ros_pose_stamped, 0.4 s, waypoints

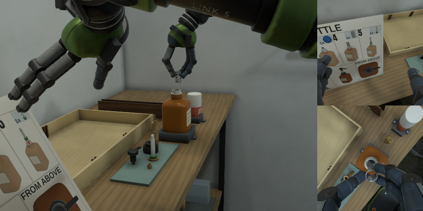R 538 -450 1001, 16 -15 -97, -79 -62 -4, 12, tips 0 -15 145, 12 15 147, -12 15 147. L 593 143 1076, 62 -23 -75, -38 -93 -3, 126, tips 0 75 145, 12 -74 147, -12 -74 147. Base. Camera 313 616 1188, 25 -93 -26, -97 -26 -3
right_pose: {position: {x: 0.5384, y: -0.4504, z: 1.0013}, orientation: {x: 0.893, y: -0.437, z: 0.107, w: 0.031}}
right_gripper: {position: 0.0121}
right_thumb: {thumb_x: 0.0000, thumb_y: -0.0147, thumb_z: 0.1454}
right_index: {index_x: 0.0115, index_y: 0.0145, index_z: 0.1470}
right_middle: {middle_x: -0.0115, middle_y: 0.0145, middle_z: 0.1469}
left_pose: {position: {x: 0.5930, y: 0.1435, z: 1.0757}, orientation: {x: 0.916, y: -0.185, z: 0.351, w: 0.055}}
left_gripper: {position: 0.1261}
left_thumb: {thumb_x: 0.0000, thumb_y: 0.0752, thumb_z: 0.1454}
left_index: {index_x: 0.0115, index_y: -0.0741, index_z: 0.1465}
left_middle: {middle_x: -0.0115, middle_y: -0.0741, middle_z: 0.1465}
base: {forward: 0.0000, left: 0.0000, turn_left: 0.000}

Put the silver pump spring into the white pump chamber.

right_pose: {position: {x: 0.5464, y: -0.4559, z: 0.9789}, orientation: {x: 0.891, y: -0.433, z: 0.123, w: 0.058}}
right_gripper: {position: 0.0000}
right_thumb: {thumb_x: 0.0000, thumb_y: -0.0102, thumb_z: 0.1440}
right_index: {index_x: 0.0115, index_y: 0.0105, index_z: 0.1456}
right_middle: {middle_x: -0.0115, middle_y: 0.0108, middle_z: 0.1455}
left_pose: {position: {x: 0.5934, y: 0.1433, z: 1.0755}, orientation: {x: 0.916, y: -0.185, z: 0.352, w: 0.055}}
base: {forward: 0.0001, left: 0.0004, turn_left: 0.000}
